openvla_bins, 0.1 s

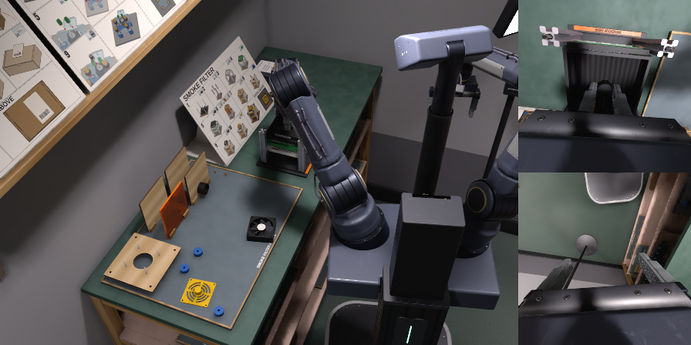R 580 -184 1668, 7 71 70, -99 -6 15, 110. L 102 -166 1880, 7 71 70, -39 66 -64, 25. Base. Camera 1345, -7 -71 -70

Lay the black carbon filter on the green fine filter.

128 128 128 128 128 128 255 128 128 128 128 128 128 93 128 128 128
